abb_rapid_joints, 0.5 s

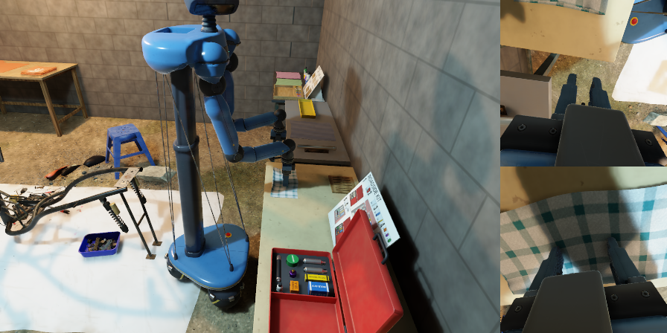R joints -31 10 82 0 -92 31, 444 2 15, 0 0 -100, 1 -100 0, 66. L joints 5 -7 116 0 -109 -96, 390 240 92, 0 0 -100, -100 2 0, 22. Torso joints 801. Base. Camera 349 -1481 980, -6 86 -51, 100 9 2
T_ROB_R: MoveAbsJ [-31.3,10.0,82.4,0.0,-92.2,30.9], vmax, fine, tool0;
T_ROB_R: g_MoveTo 66.3;
T_ROB_L: MoveAbsJ [4.8,-7.0,115.7,0.3,-108.5,-96.1], vmax, fine, tool0;
T_ROB_L: g_MoveTo 22.1;
Set_torso [801.0];
Set_base [0.0,0.0,0.0];

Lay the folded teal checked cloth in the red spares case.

T_ROB_R: MoveAbsJ [-31.3,10.3,80.9,0.0,-91.1,30.8], vmax, fine, tool0;
T_ROB_L: MoveAbsJ [4.8,-6.8,115.4,0.3,-108.5,-96.1], vmax, fine, tool0;
Set_base [0.0,0.1,0.0];
